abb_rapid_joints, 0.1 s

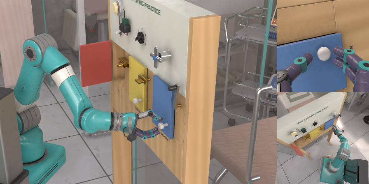R joints 103 18 126 100 66 20, 117 -476 1046, 56 -80 -23, -5 24 -97, 30, tips 0 -22 122, 10 21 123, -10 22 123. Torso joints 504. Camera -1133 -883 1766, 85 32 -42, 35 -94 0
MoveAbsJ [103.5,17.7,126.3,100.1,65.5,20.1], vmax, fine, tool0;
g_MoveTo 29.6;
Set_thumb [0.0,-22.3,122.1];
Set_index [9.7,21.4,123.0];
Set_middle [-9.7,21.8,122.9];
Set_torso [504.5];

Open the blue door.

MoveAbsJ [101.5,19.5,124.9,103.1,64.7,15.4], vmax, fine, tool0;
g_MoveTo 21.2;
Set_thumb [0.0,-17.3,122.1];
Set_index [9.7,16.4,123.0];
Set_middle [-9.7,18.2,122.9];
